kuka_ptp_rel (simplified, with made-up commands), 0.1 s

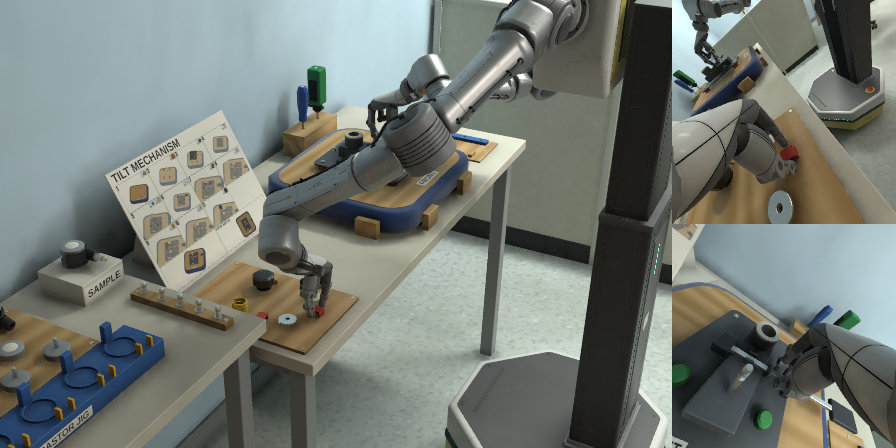R joints 22 23 -54 106 -7 -78 66, 573 -79 120, 8 1 -100, 100 -2 8, 1, tips 17 41 134, 26 57 136, 7 58 135, -11 47 60. L joints 15 70 -45 70 122 -65 -114, 392 570 21, 0 0 -100, 0 100 0, 13, tips 15 -30 134, 16 -71 136, 7 -47 80, -11 -44 71. Torso joints 869. Base. Camera -458 1999 1116, 43 -77 -48, -87 -49 0

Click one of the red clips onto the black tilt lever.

R: GRIP(0.0)
R: SET_thumb({thumb_x -2.0, thumb_y -21.0, thumb_z 11.0})
R: SET_index({index_x 3.7, index_y 13.5, index_z 7.5})
R: SET_middle({middle_x 1.2, middle_y 10.0, middle_z 6.0})
L: GRIP(5.1)
L: SET_thumb({thumb_x 0.5, thumb_y -1.9, thumb_z 0.0})
L: SET_index({index_x 0.1, index_y 1.7, index_z 0.0})
